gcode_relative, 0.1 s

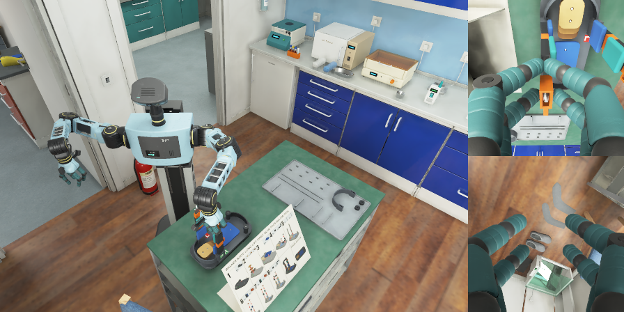R 253 -401 234, 0 0 -100, 26 97 0, 37, tips 19 -27 132, 19 27 131, -19 27 131, -19 -27 131. L 565 289 287, -13 10 -99, -69 -72 2, 0, tips 18 5 130, 19 -9 130, -19 -13 131, -19 13 131. Base. Camera 1281 365 1314, -74 0 -67, 1 100 -1

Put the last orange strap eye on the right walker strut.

T1 G91 G1 X0.0 Y0.0 Z0.0 A0.0 B0.0 C0.0 S37.2
T2 G91 G1 X0.4 Y0.2 Z-6.5 A0.0 B0.0 C0.0 S0.4
